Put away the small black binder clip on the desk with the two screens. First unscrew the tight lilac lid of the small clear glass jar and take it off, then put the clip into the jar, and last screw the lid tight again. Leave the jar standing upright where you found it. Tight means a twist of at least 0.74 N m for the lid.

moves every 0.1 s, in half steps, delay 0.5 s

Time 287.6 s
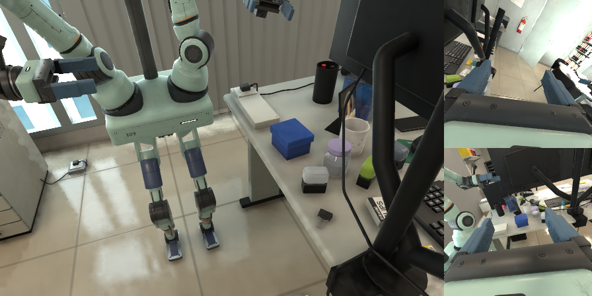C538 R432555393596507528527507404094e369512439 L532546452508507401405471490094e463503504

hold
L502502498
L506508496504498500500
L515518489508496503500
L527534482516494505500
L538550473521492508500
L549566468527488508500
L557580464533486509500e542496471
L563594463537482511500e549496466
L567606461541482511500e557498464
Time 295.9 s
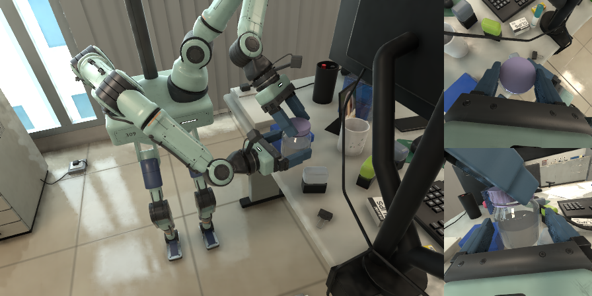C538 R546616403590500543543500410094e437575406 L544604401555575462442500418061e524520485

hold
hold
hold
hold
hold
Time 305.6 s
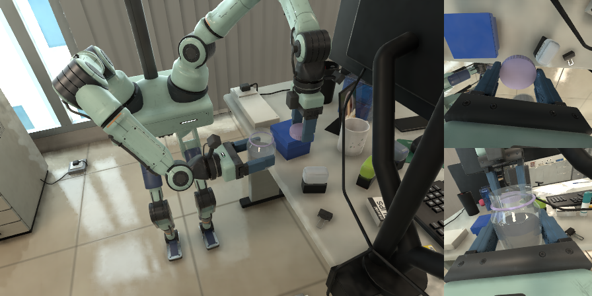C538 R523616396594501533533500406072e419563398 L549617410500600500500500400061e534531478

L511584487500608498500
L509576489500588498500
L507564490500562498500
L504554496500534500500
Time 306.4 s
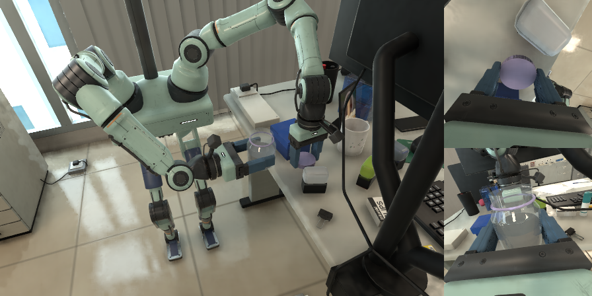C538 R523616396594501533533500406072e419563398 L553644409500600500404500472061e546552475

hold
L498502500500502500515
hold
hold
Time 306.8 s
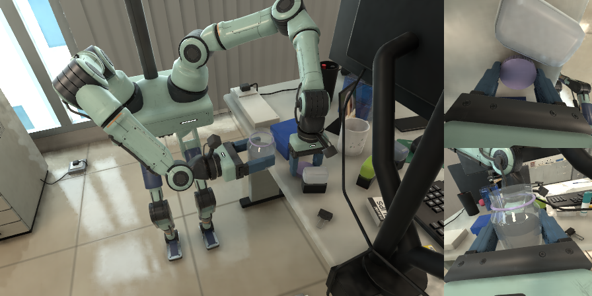C538 R523616396594501533533500406072e419563398 L553651409500600500402500482061e548556474

hold
L500496500
L500484500
L500466500500502500500
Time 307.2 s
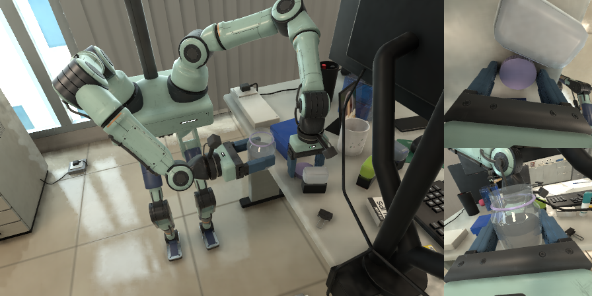C538 R523616396594501533533500406072e419563398 L553651409500600500402500483076e548556474

L501434492498516498500e491470515
L499406484496534494500e487458515
L498388468495552492500
L496384452495564490500
L492404421495570490500
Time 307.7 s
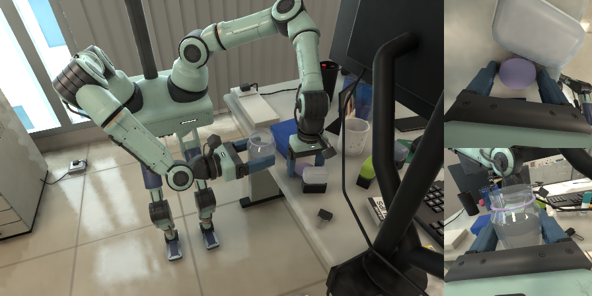C538 R523616396594501533533500406072e419563398 L553650409500600500401500483076e547555474

L486432397495568488500
L485474377497564488500
L486508371497560488500
L495544381499556488500
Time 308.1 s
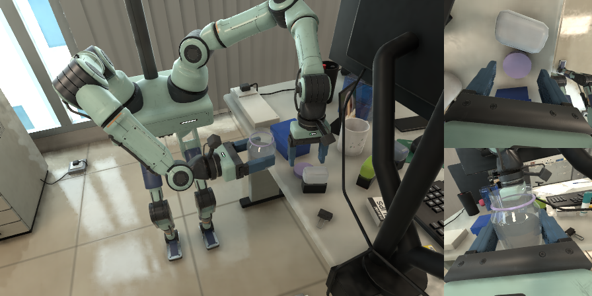C538 R523616396594501534534500406072e419563398 L553634406503600498400504504076e544547476

L504564400497550488500
L507564430499538490500
L507552454499526492500
L506530476
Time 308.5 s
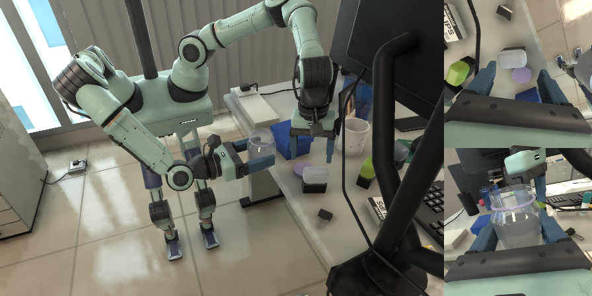C538 R523616396594501533533500406072e419563398 L551624388508599492410511542076e542552463

L503514490498506498500
L502504498
hold
hold
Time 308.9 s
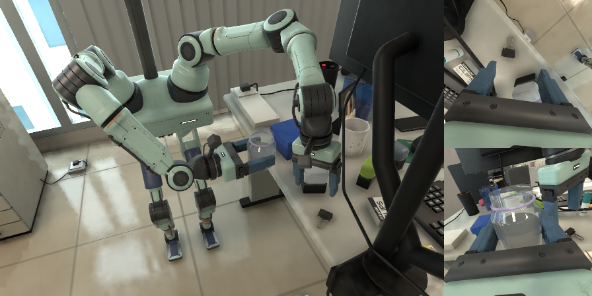C538 R523616396594501533533500406072e419563398 L551633372511599489426516565076e539563451

L506512496500498500472
L513526493
L519542487
L523550484
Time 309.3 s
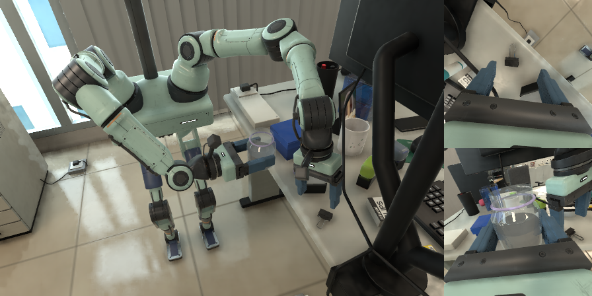C538 R523616396594501533533500406072e419563398 L552636370512599488429517569076e538565450

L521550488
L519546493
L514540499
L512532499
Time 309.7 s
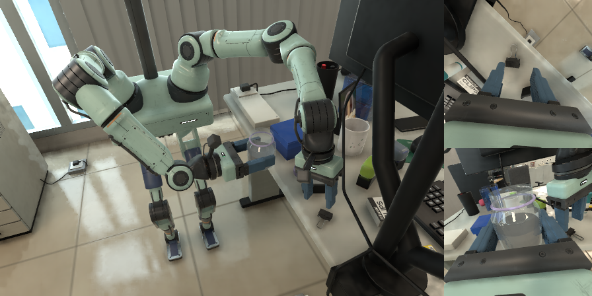C538 R523616396594501533533500406072e419563398 L553639369512599488429517568048e538568449

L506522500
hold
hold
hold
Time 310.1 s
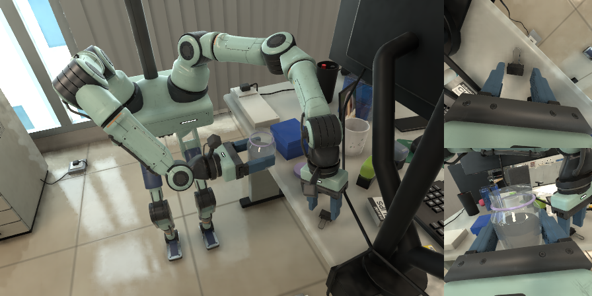C538 R523616396594501533533500406072e419563398 L557647367512599488429517568048e537574446

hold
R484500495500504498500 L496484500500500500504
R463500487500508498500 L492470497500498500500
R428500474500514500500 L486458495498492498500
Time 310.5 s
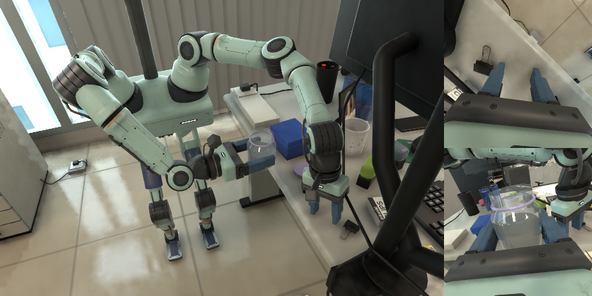C538 R523616396594501533533500406072e419563398 L558650367512599488429517568048e537575446

R396498466500518500500e425464490 L483458493494482496500
R375498458500522500500e410458493 L481466487489458491500
R365500456500524500500e406460497 L481476483483432487500
R363500456500524500500e408464501 L477482480479412482500
